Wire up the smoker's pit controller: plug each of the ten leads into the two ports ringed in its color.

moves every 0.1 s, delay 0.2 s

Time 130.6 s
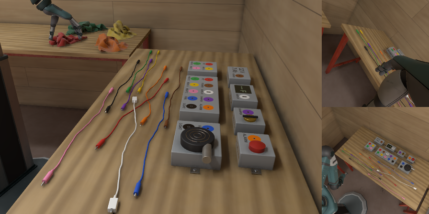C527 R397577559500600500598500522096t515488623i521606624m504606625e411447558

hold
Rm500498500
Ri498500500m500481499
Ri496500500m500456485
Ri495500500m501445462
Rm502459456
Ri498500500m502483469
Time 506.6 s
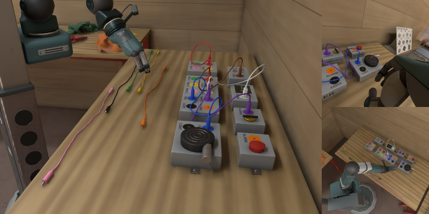C527 R488577457537592515538500407009t518530606i518564607m506543574e410463511

R508516563501488499500t500499500i499500500m500500501
R511517563501487499500i500501500
R513518563501486499500
R515519563501486499500
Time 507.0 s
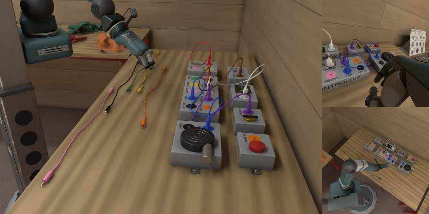C527 R489584480536591521551499414005t518532605i518561607m506543573e412463517

R515519564502485499500t500500501
R513519565502485499500
R510519565502485499500
R508519565502485499500
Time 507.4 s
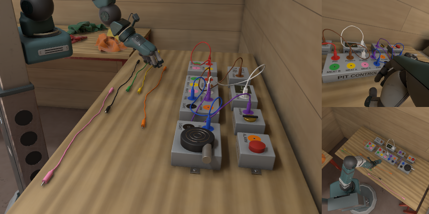C527 R494591506532590528568499426007t518530606i518563607m506543574e421465521

R506519566502485499500
R504519566502485499500
R501519566502485499500
R498519565501485499500
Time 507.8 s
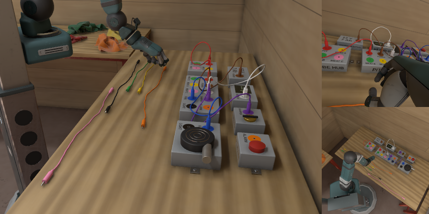C527 R497599532526590536582500442007t518531607i518563607m506543574e430470529

R497517558501486499500
R497515550501489500500
R497511538502492500500
R498507527501494500500
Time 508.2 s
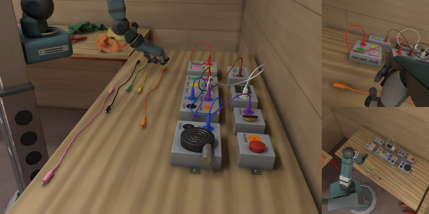C527 R496607557518589542592499461007t518531607i518563607m506543574e438476541

R499503515
hold
hold
hold
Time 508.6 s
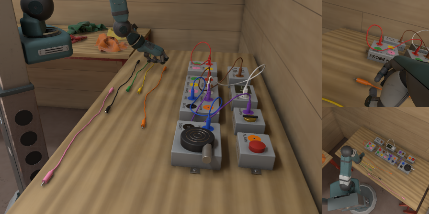C527 R495610569514589544595500469007t518531607i518563607m506543574e441479547

R504503504501500500500
R509506506
R513508509501500499500
R515509510502500499500
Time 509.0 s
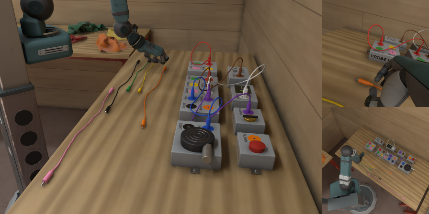C527 R496611570514588545595500469007t518531607i518563607m506543574e441480547

R515512510
R513514509502500500500
R508515505
R503514501
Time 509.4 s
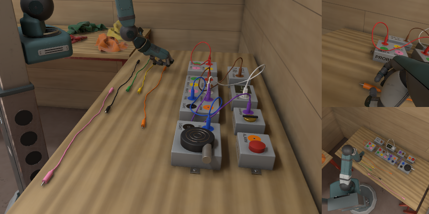C527 R502616574515587547595500469007t518531607i518563607m506543574e446485550

R501511500
R500508500t500504500i500496501
Rt500503499i500498500m500500499
Rt500506498i500496498m500500497
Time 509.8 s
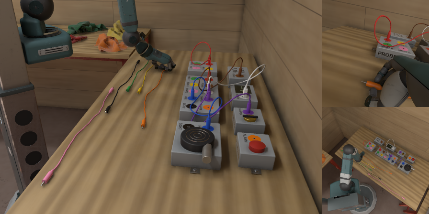C527 R503621575515587548595500469007t518531606i518563607m506543574e450490551

R500502499500500500500t500508496i501493496
R500502499501501499500t500508497m500500497
R500501500504503498500m500500497
R499501500508506497500i501495498m500500497
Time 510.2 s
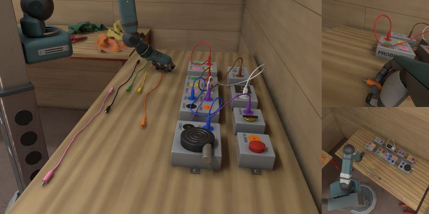C527 R503621575515587548595500469000t518536605i519558606m506543571e450491552

R499502500511508495500i501494498m500500497
R499502500514510494500t500506498m500500497
R500502500514509494500m500500497
R500502500511507495500
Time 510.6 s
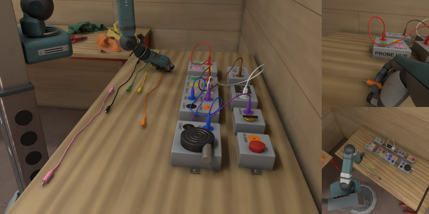C527 R503621575525579556592499460000t518537605i519559606m507543567e452494552

R499501500506504497500t501506497m500501498
R499499500
R499494500
R500489500t501504498i501495498m500501498
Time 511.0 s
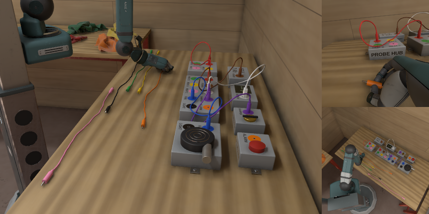C527 R504621576534570563588500453000t518537605i518559607m507544564e455498553

R500484500t500502499i500497499
R500481500t500501499i500498499m500500499
R500487500
R500495500t501503499i501497499m500500501
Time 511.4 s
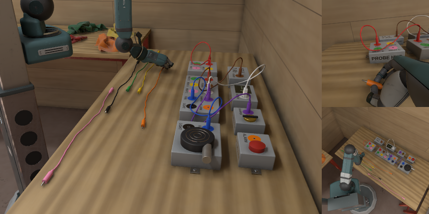C527 R504615576534569563588500453001t518536605i518559607m507545562e453495552

hold
hold
R501489498
R502476495500501500500
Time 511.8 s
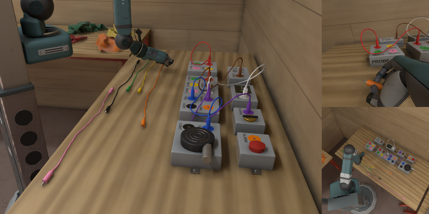C527 R504613576534569563588500453001t518536606i519559607m507545563e451491551

R502462491499501500500
R503453488498501499500
R504443486498502499500
R505438482497503499500
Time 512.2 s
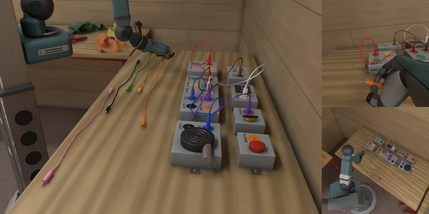C527 R504602573535570562588499452001t518536606i519559607m507545563e445483549

R507441472496504499500
R511450461494505499500
R516468449492506498500
R518485440490507498500t500504499i500496498
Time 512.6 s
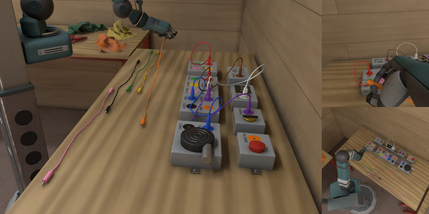C527 R507577563539572557585495448001t518536606i519559607m507545563e423466540

R520495435489508499500t500505498i500495497
R520497434489508499500i501494497
R520498433489508499500t501506497
R519499432489507500500t501507497i501493497m500500499
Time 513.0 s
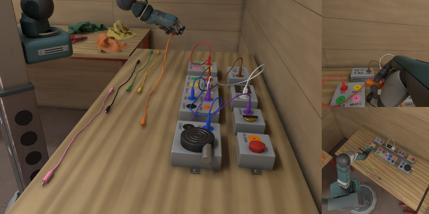C527 R515571538546578542579485441000t518537606i518558607m507545563e417463533

R519499432489506500500
R520498431488506501500t501508496
R520498432487504502500
R520497432484502503500
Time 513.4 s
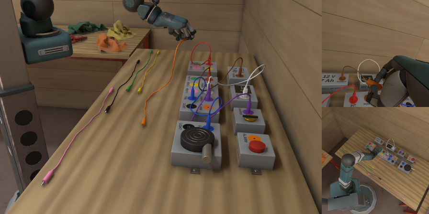C527 R524570511549583525573476437000t518537606i518558607m507545562e421465526

R521495434479498504500
R522494435474494506500
R523494437472492507500
R523494439471491508500
